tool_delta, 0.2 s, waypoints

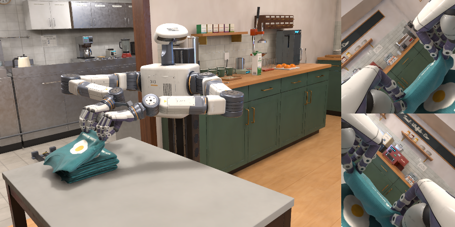R -357 372 1271, -37 82 -44, -39 -57 -73, 1, tips 16 38 124, 21 53 126, 3 54 125, -12 47 121, -28 49 109. L -274 371 1168, -50 82 -27, 80 56 23, 2, tips 17 -37 124, 22 -53 127, 5 -54 126, -13 -47 122, -28 -49 109. Base. Camera 1313, -1 24 97, 100 4 0

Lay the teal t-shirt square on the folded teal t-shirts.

R504485505502500500499t506543475i496472485m501491495r500500500l500500500 L505514505498501500498t505458476i495529485m500513493r500500500l500499500 B500500500
